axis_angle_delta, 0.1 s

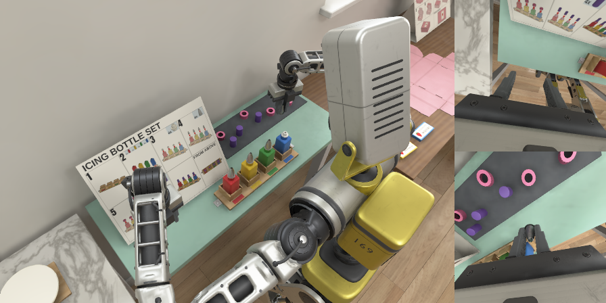R 415 -234 126, 1 0 -100, -39 -92 0, 18. L 320 370 193, 1 0 -100, -5 -100 0, 57. Base. Camera -37 497 947, 43 -43 -79, -70 -71 0

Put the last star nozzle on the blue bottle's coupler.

right position: -3.3 3.3 2.1; rotation: 0.40 0.91 0.07 0.4; gripper: 0.0
base: 0.0 0.0 0.0
